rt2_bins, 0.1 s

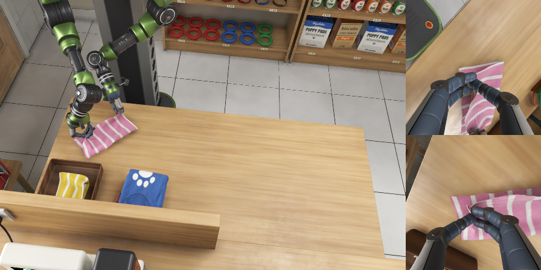R 524 -2 43, 0 -1 -100, -69 72 -1, 0, tips 0 -5 142, 12 7 144, -12 7 144. L 377 109 48, 26 26 -93, 67 64 37, 0, tips 0 2 141, 12 -3 144, -12 -5 145. Base. Camera 1303 588 1356, -55 -6 -83, -17 99 4

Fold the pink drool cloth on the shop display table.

0 128 128 128 128 128 128 255 128 128 128 128 128 128 128 128 128 128 128 128 128 128 128 255 128 128 128 128 128 128 128 128 128 128 128 128
